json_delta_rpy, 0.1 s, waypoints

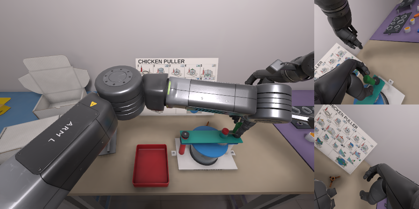R 519 -325 243, 5 1 -100, 98 17 5, 34, tips 15 22 124, 24 71 125, 7 72 126, -10 40 66, -21 39 59. L 407 -256 186, 5 -2 -100, -94 35 -5, 33, tips 15 -23 124, 24 -71 125, 6 -71 125, -10 -40 65, -21 -39 59. Base. Camera 85 3 552, 75 7 -66, 8 -100 0

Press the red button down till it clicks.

{"right": {"position": {"x": -0.1, "y": 0.2, "z": -0.2}, "rotation": {"roll": -0.1, "pitch": -0.3, "yaw": -0.1}, "thumb": {"thumb_x": 0.6, "thumb_y": -0.7, "thumb_z": 0.9}, "index": {"index_x": -0.1, "index_y": -0.7, "index_z": 0.0}, "middle": {"middle_x": 0.1, "middle_y": 0.3, "middle_z": 0.0}, "ring": {"ring_x": -0.1, "ring_y": -0.1, "ring_z": 0.0}, "little": {"little_x": -0.6, "little_y": 0.0, "little_z": 0.2}}, "left": {"position": {"x": -0.1, "y": 0.0, "z": 14.3}, "rotation": {"roll": -0.1, "pitch": -0.2, "yaw": -0.1}, "grip": 0.34, "thumb": {"thumb_x": 0.2, "thumb_y": -0.8, "thumb_z": 0.0}, "index": {"index_x": -0.1, "index_y": 0.9, "index_z": 0.0}, "middle": {"middle_x": -0.1, "middle_y": 0.4, "middle_z": 0.0}, "ring": {"ring_x": 0.0, "ring_y": -0.1, "ring_z": 0.2}, "little": {"little_x": 0.1, "little_y": 0.0, "little_z": 0.7}}, "base": {"forward": 0.0, "left": -0.1, "turn_left": 0.0}}
